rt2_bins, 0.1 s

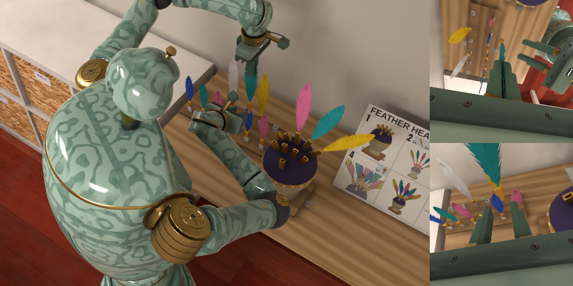R 419 164 277, 74 40 -55, 48 -88 1, 28. L 473 193 401, 1 0 -100, -88 -47 -1, 3. Base. Camera -150 -782 1546, 28 55 -79, 89 -46 0

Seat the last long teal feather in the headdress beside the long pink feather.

0 128 128 128 128 128 128 190 123 126 128 128 128 128 255 128 128 128
